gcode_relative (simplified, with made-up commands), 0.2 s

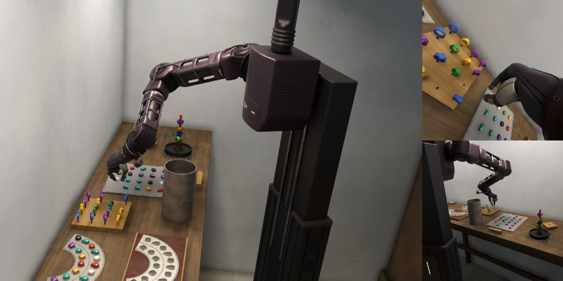R 474 -201 952, -14 -22 -97, 93 -37 -5, 5, tips 13 26 105, 13 52 105, 6 36 62, -9 34 55, -18 32 50. Base. Camera 683 1199 1740, -32 -86 -41, -95 31 10

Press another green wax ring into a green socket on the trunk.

G91 G1 X17.3 Y36.3 Z-4.9 A0.7 B-2.3 C-6.5 S5.2
